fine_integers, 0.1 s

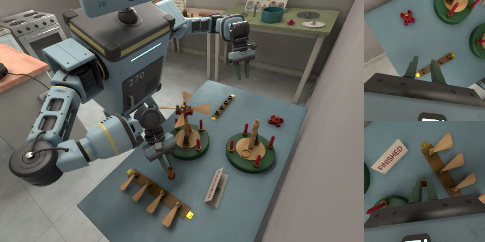R 434 -254 100, 42 -15 -89, -33 -94 0, 14. L 455 313 182, 32 -27 -91, -65 -76 0, 31. Base. Camera 740 -487 700, -48 53 -70, 80 59 -10
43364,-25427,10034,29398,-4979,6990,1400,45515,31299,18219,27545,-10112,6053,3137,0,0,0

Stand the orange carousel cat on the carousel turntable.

46502,-26096,11728,30004,-2764,7128,0,45523,31302,18183,27551,-10111,6045,3137,3,-1,1
